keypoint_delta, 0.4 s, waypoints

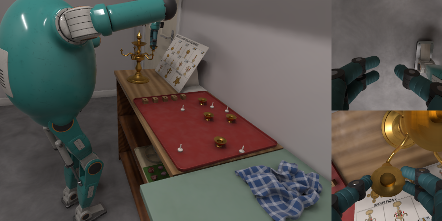R -49 258 1246, -3 100 3, -10 -3 99, 38, tips 0 -27 146, 12 27 147, -12 28 146. L -602 887 1284, 1 100 1, 70 0 -71, 20, tips 0 19 146, 12 -18 147, -12 -18 147. Base. Camera 1314, 4 48 88, 100 -8 0

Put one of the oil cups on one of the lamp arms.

R500519500499501515502501485t500507498i500495499m500495499 L500500500503500498497500504t500500500i500500500m500500500 B500500500
